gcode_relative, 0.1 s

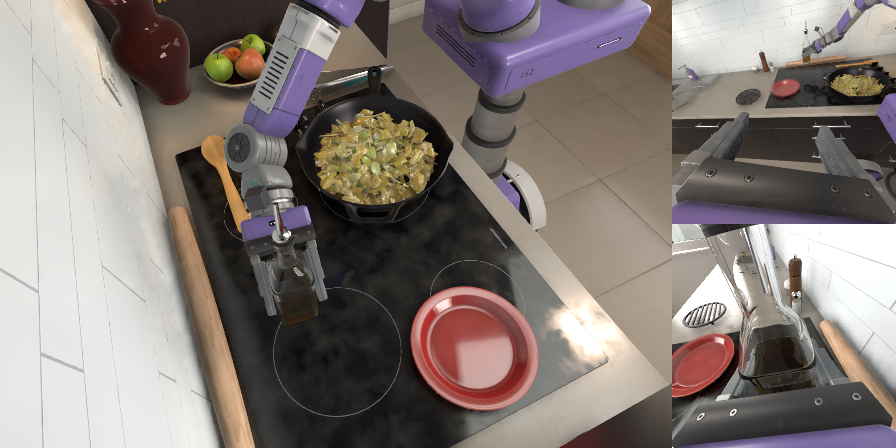R 418 -723 144, 90 -13 -42, -11 -99 6, 61. L 434 78 322, 18 -91 -38, -94 -5 -33, 94. Camera 657 -731 670, -52 17 -84, 40 91 -7

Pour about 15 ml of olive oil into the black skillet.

T1 G91 G1 X-11.1 Y3.6 Z1.0 A-3.7 B0.1 C0.8 S51.2
